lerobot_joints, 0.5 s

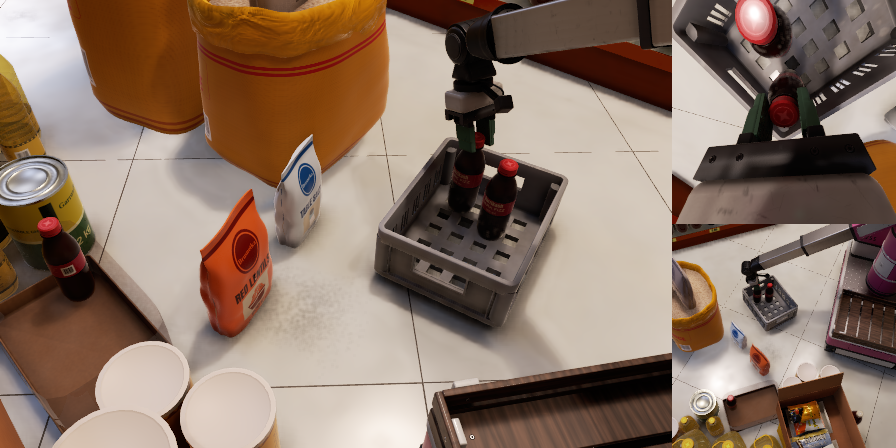R joints 74 58 250 251 -1 -78 -3, 165 -788 194, -12 33 -94, 94 33 0, 32. Camera 585 19 854, -13 -69 -71, -98 18 1
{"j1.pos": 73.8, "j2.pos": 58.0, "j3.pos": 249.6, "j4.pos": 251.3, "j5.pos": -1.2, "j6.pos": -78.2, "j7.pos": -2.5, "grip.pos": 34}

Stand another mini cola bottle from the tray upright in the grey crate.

{"j1.pos": 73.8, "j2.pos": 57.6, "j3.pos": 252.0, "j4.pos": 253.7, "j5.pos": -1.1, "j6.pos": -77.8, "j7.pos": -2.5, "grip.pos": 61}
